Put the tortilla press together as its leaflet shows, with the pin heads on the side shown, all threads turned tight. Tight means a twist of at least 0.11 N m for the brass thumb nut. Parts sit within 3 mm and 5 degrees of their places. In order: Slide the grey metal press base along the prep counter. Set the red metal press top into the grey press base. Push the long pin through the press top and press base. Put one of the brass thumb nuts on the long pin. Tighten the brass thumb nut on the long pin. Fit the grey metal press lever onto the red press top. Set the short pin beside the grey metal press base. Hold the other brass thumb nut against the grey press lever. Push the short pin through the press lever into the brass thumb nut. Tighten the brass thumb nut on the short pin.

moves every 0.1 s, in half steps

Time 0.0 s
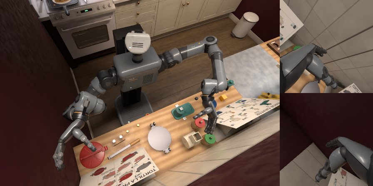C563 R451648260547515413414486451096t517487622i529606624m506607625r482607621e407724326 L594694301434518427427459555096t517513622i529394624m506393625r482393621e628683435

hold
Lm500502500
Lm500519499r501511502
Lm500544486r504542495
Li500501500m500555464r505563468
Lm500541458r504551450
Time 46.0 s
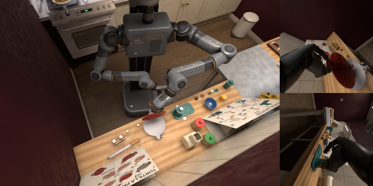C563 R562745364544564437588485546018t517522624i526570625m506544575r487540566e436726403 L537708327508596475587506549008t517470623i525436625m506455563r486457556e633661397

L494496505500506503500
hold
hold
L498490504
hold
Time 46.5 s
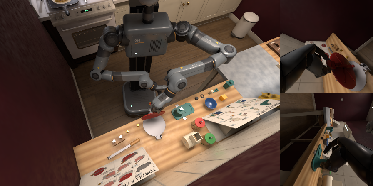C563 R562745364544564437588485546018t517522624i526570625m506544575r487540566e436726403 L537709328507597475588506547008t516470623i525436625m506455563r486457556e632662396

hold
hold
hold
L499494506
L499500506
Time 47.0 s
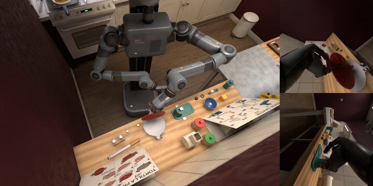C563 R563746364544564437588485546018t517522624i526570625m506544575r487540566e436726403 L537709328507597475588506547008t516470623i525436625m506455563r486457556e632662396

L500510507
L502516509498500501500
L502520509
L504520502496498501500
L506518488494498499500
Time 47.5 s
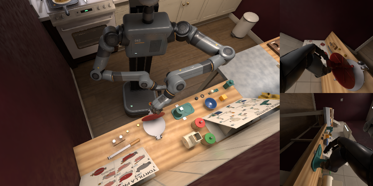C563 R563746364544564437588485546018t517522624i526570625m506544575r487540566e436726403 L537716328507596473588507547008t516470623i525436625m506455563r486457556e633666397

L508512471494500499500
L513510453493500500500
L519516441492500499500
L521524437490500497500e486510485
L518532437490500497500e481518482
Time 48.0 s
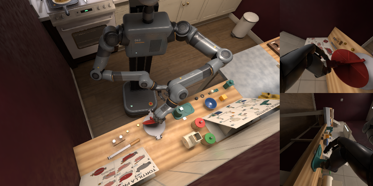C563 R563745364544564436588485546018t517522624i526570625m506544575r487540566e436726403 L542720313508593465588510547008t516470623i525437625m506455563r486457556e631669394

L515542444489500496500e485526486
L514550455486500495500e486536491
L511560464484500495500e484552495
L508572474484500495500e486558501
L505574486486500495500
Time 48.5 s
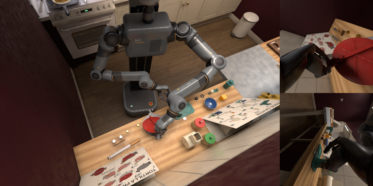C563 R563746364544564437588485546018t517522624i526570625m506544575r487540566e436726404 L545735300512587453588512546008t515470623i525437625m506455563r486457556e626679392

L502566493488500497500
L504558502494496499500
L509546508497492500500
L512532509500490500500
L512524509500490500500
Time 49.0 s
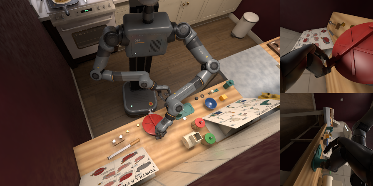C563 R563745364544564437588485546018t517522624i526570625m506544575r487540566e436726403 L548747299516586451585513551008t516470623i525437625m506455563r486457556e624691395

L509514506
L505506504498496501500t509472489
L501500504
L501498504500498500500
hold
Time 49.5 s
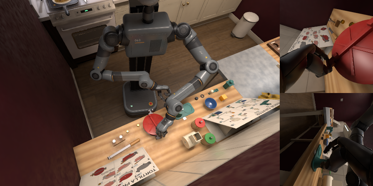C563 R562745364544564437588485546018t517522624i526570625m506544575r487540566e436726403 L549750300517586451584513553007t520470624i525437625m506455563r486457556e624694397

Lt503472489
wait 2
L500496503500502500500
L500496503500506500500t502472489i498526488
L500498500500508500500
L500498500498510501500
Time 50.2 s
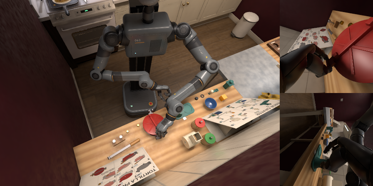C563 R562745364544564437588485546018t517522624i526570625m506544575r487540566e436726403 L549750299515586451585513550007t520470623i525437625m506455563r486457556e624693396

L500500500499512498500
L500500500499516498500
L499500498500516500500t500473489i498527488
L500500500500512500500
L501496502498508501500
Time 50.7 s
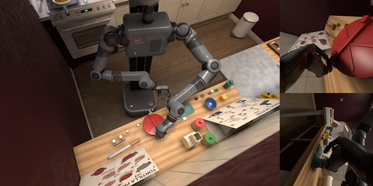C563 R562745364544564437588485546018t517522624i526570625m506544575r487540566e436726404 L548751299511586449590513541007t522469623i525436625m506455563r486457556e624689395

L502498503498506501500
L501498502500506500500t498474489
hold
L500494503500504500500
Lt497475490
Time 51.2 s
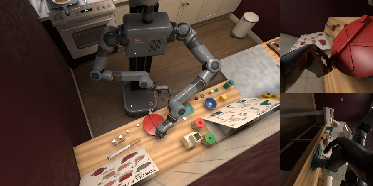C563 R562745364544564437588485546018t517522624i526570625m506544575r487540566e436726404 L548751299509586449591513539007t522469623i525435625m506455563r486457556e625688394

L502496503
L502496503
Lt496475490
L502496499
L502496496
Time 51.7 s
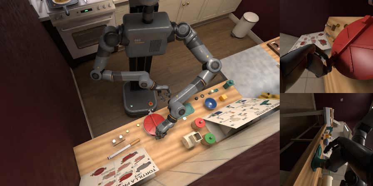C563 R562745364544564437588485546018t517522624i526570625m506544575r487540566e436726403 L549751298509585449591513539006t519468623i525436625m506455563r486457556e625688394

L505494494
L507494492
hold
hold
L500496507
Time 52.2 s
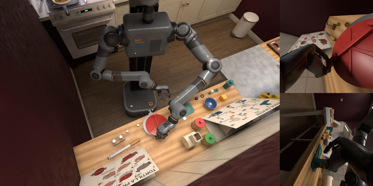C563 R562745364544564437588485546018t517522624i526570625m506544575r487540566e436726403 L550751297509585449591514538006t517468623i525436625m506455563r486457556e624687393

L500496513
L498496514
L497496512
hold
L498498507
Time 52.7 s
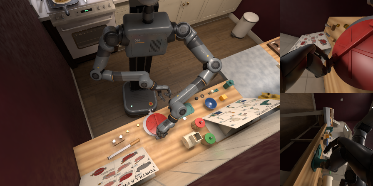C563 R563745364544564437588485546018t517522624i526570625m506544575r487540566e436726403 L549751299509585449591514538006t516468623i525436625m506455563r486457556e625688395

hold
hold
hold
L498494504500498500500
L500494503500494500500
L498496501500492497500
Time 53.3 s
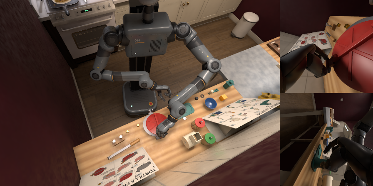C563 R562745364544564437588485546018t517522624i526570625m506544575r487540566e436726403 L549751299510586449590514541006t515468623i525437625m506455563r486457556e625689395

L498496501500490497500
L499494498499488498500
L500494497499486498500
L502496493500490500500
L503496490500496500500
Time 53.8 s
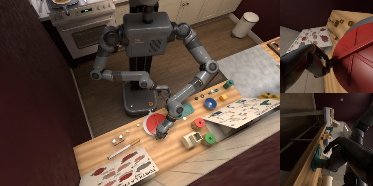C563 R562745364544564437588485546018t517522624i526570625m506544575r487540566e436726403 L550751298515586451585514550006t513469623i525438625m506455563r486457556e623694396

L502496493t506475490
L502494496
L500498497
L500498497
hold
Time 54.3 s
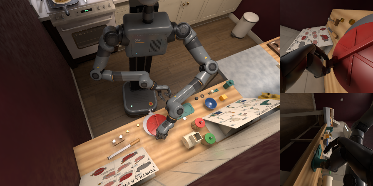C563 R562745364544564437588485546018t517522624i526570625m506544575r487540566e436726403 L550752296515586451585514550006t513470623i525439625m506455563r486457556e623694395

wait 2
L498496504t507473490
L496496505
L496496505
L495496506
L496496508
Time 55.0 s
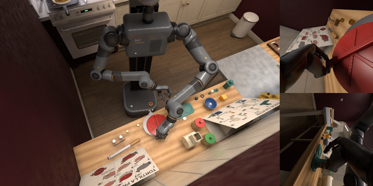C563 R563746364544564437588485546018t517522624i526570625m506544575r487540566e436726403 L550752297515586450585514550006t513470623i525439625m506455563r486457556e623694396

L496496508
hold
Lt508473490
hold
hold
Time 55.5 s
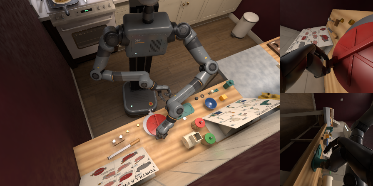C563 R563746364544564437588485546018t517522624i526570625m506544575r487540566e436726403 L550752297515585450585514550007t513470623i525439625m506455563r486457556e623694396

L494496509
L493496510
L493496510
L496496508t509472490
L496496508
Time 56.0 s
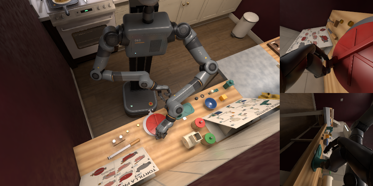C563 R563745364544564437588485546018t517522624i526570625m506544575r487540566e436726403 L549752298515585450585514550007t514470623i525439624m506455563r486457556e623694396

L498496507
hold
L496496505
hold
hold
